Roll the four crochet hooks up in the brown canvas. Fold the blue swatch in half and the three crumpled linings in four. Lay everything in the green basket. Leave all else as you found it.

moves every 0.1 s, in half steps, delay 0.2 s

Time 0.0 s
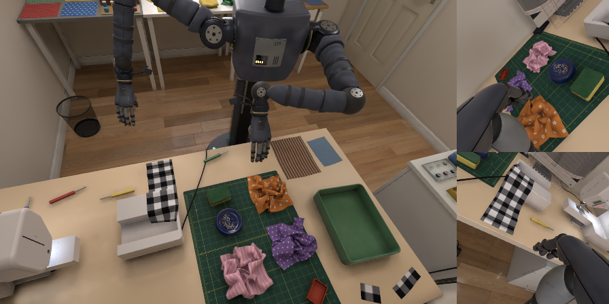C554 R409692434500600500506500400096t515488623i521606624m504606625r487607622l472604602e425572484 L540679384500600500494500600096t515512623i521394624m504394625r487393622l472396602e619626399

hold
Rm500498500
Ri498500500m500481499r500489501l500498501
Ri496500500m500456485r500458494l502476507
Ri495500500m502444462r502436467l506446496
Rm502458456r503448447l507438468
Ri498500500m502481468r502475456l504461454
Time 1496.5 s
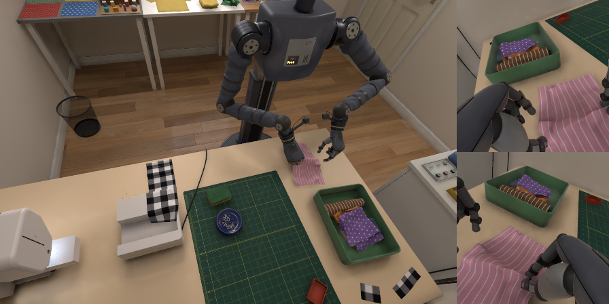C554 R603719398534593511531500405000t516536626i517551625m506545563r490543556l478542551e514694461 L635716405467593488469501595023t515479624i515427625m506456574r490459566l478461559e705659486

hold
hold
hold
hold
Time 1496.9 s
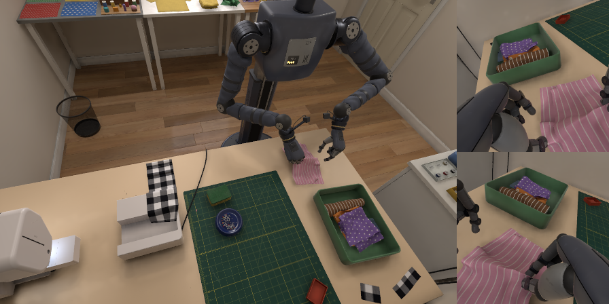C554 R603718398534593511531500405000t516537625i516552626m506545563r490543556l478542551e514694460 L635716405467593488469501595023t515479624i515427625m506456574r490459566l478461559e705659486

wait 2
L500500500
Lt500502500i500499500
L497500499t500504500i500496500
L496500500501502502500
R499500498501498497500 L491500500t500503500
R497500499502498495500 L488502499501504502500
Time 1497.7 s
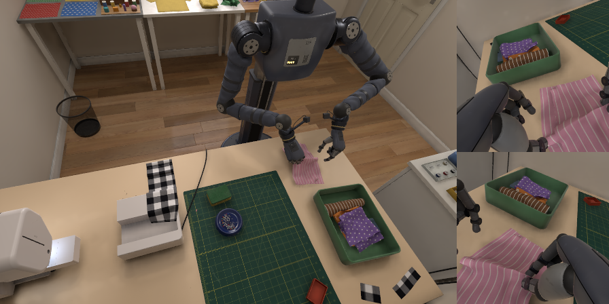C554 R603718398534593511531500405000t516537625i516552626m506545563r490543556l478542551e514694460 L634716405466593488469501595027t515482624i515424625m506456574r490459566l478461559e705659486

R497500499503498494500 L483502498500506504500
R497500499503498494500 L481504499500508504500e498498488
R499500498502498495500 L479504499500508504500
R500502500500498496500 L481506499500508504500
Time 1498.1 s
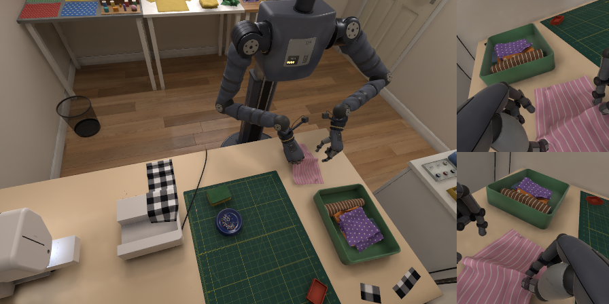C554 R603718398538591514532500405000t516537625i516552626m506545563r490543556l478542551e512694460 L631716405463593490473500596029t515484624i515423625m506456574r490459566l478461559e704659484

L483508498503508505500
L485508497503508505500
L487510498500506504500
L488514499499504503500
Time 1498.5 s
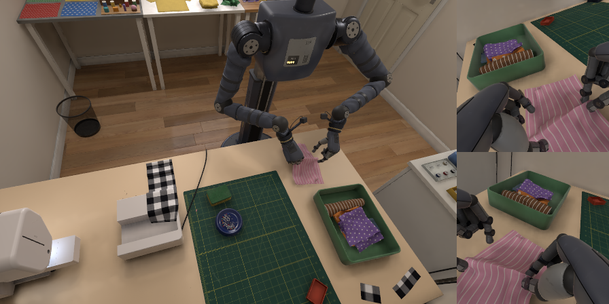C554 R603719398540591514533500406000t516537625i516552626m506545563r490543556l478542551e511693460 L627718405460591493479498598029t515484624i515423625m506456574r490459566l478461559e703659482

L488516499
L488518499
L493522499
L497524499
